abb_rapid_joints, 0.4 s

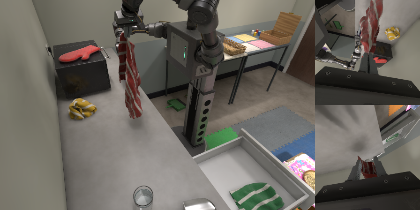R joints 93 36 -109 119 -20 3 -78, 456 -11 1067, 1 82 -58, -93 23 30, 36. L joints 148 23 -121 71 -69 73 62, 521 166 1455, 0 -52 -85, 100 0 0, 3. Torso joints 807. Camera 766 1016 1739, -33 -70 -63, -90 43 0
T_ROB_R: MoveAbsJ [93.0,36.4,-108.8,119.3,-19.7,2.5,-78.0], vmax, fine, tool0;
T_ROB_R: g_MoveTo 35.9;
T_ROB_L: MoveAbsJ [147.9,22.6,-121.5,71.0,-69.1,72.6,61.9], vmax, fine, tool0;
T_ROB_L: g_MoveTo 2.5;
Set_torso [807.3];

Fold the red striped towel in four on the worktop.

T_ROB_R: MoveAbsJ [82.5,33.9,-107.3,115.0,-7.7,2.7,-98.9], vmax, fine, tool0;
T_ROB_L: MoveAbsJ [147.9,22.6,-121.5,71.0,-69.1,72.7,61.8], vmax, fine, tool0;
T_ROB_L: g_MoveTo 0.0;
